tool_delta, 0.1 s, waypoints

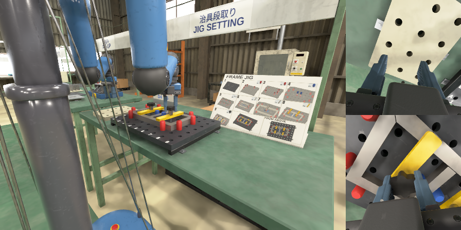R -12 196 766, 0 100 0, -100 0 -7, 37. L -408 182 1053, 0 100 0, 88 0 -47, 54. Base. Camera 306, 0 29 96, 100 0 0

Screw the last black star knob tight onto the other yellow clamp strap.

R499500500500500499514 L500500500 B500500500
